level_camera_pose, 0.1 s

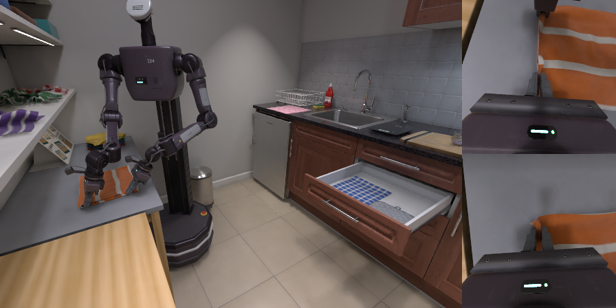R -633 560 800, -36 92 -17, -54 -5 84, 11. L -489 559 893, -56 77 -31, -54 -5 84, 6. Base. Camera 1356, -1 39 92, 100 2 0
R342640450464592483446495584011 L378640473444577469446495584006 B500500500

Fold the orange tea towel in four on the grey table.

R341640450464592483446495584006 L377640474445578470447495585001
